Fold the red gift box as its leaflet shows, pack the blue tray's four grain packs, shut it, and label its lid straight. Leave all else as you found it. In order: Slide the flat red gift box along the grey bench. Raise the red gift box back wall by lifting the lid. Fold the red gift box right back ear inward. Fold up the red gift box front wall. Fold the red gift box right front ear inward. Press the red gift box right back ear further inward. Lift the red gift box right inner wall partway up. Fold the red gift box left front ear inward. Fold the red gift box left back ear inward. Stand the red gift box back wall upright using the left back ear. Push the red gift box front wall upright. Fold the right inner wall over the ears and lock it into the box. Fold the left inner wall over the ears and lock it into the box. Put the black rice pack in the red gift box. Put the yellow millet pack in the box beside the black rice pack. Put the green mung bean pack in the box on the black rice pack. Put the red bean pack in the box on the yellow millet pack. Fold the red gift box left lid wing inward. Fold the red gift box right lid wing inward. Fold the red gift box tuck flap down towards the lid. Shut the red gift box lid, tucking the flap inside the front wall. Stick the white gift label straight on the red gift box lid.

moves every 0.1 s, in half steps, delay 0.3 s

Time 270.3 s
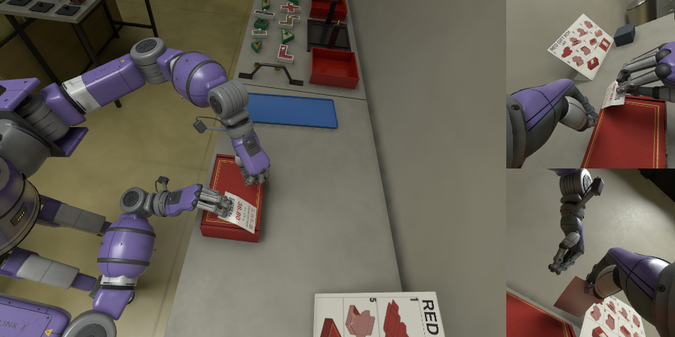C557 R491646321592538490537407496000t515542624i522552626m504554625r488546621e426659249 L505645336500600500438500578000t515459624i521449626m504451625r487449622e439608406

R496546522500500500500e490520523 L501512498
R491546508499500504500e488520506 L501524498
R486542502501498508500e488518499 L500540500
R484536501502500514500 L499546502
R487530500503500520500 L499536502
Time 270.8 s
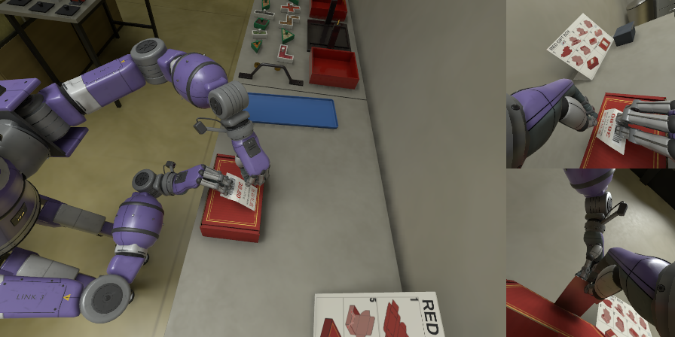C557 R490653337593536489535407496000t515542624i522552626m504554625r488546621e427661267 L506646336500600500438500578000t515459624i521449626m504451625r487449622e439608406

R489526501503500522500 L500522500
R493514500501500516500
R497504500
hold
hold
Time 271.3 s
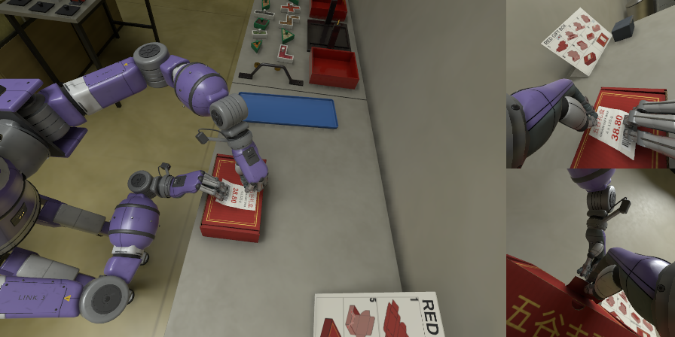C557 R487662337587549490549413495000t516542624i522552626m504553625r488547621e424666268 L506654336500600500438500578000t515459624i521449626m504451625r487449622e439612407

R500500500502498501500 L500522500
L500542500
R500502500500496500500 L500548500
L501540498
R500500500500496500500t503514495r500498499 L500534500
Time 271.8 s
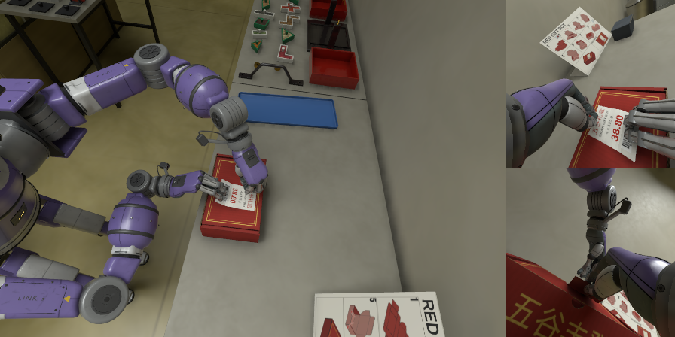C557 R487662337586550491550414495000t516542624i522552626m504553625r488547621e424666267 L505657336500600500438500578000t515459624i521449626m504451625r487449622e439612407

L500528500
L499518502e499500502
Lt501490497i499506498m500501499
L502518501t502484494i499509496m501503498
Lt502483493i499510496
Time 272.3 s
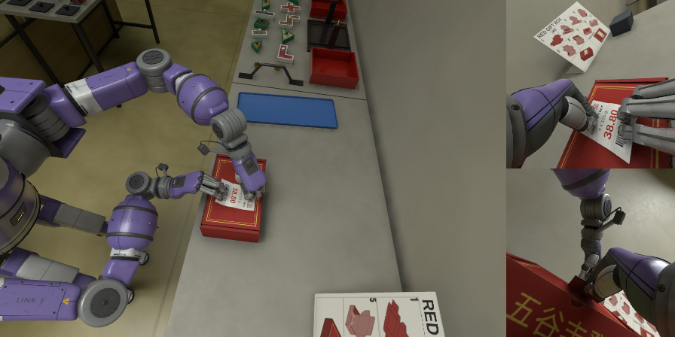C557 R486662337586550493550414496000t516542624i522552626m504553625r488546621e424666266 L506665336501600499437501578000t515459624i521450625m504451625r487449622e439616408

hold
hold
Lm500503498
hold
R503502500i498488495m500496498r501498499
